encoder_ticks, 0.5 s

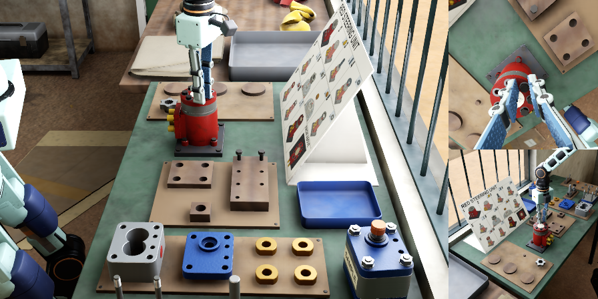R joints -10 28 -10 109 7 44 34, 489 17 969, 0 1 -100, -62 -78 -1, 19. Torso joints 401. Base. Camera 314 -1095 1527, 16 83 -53, 98 -21 -2
1938,2362,1937,3293,2131,2546,2438,19,401,0,0,2048

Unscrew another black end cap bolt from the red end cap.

1851,2368,1826,3302,2206,2550,2862,8,401,0,0,2048
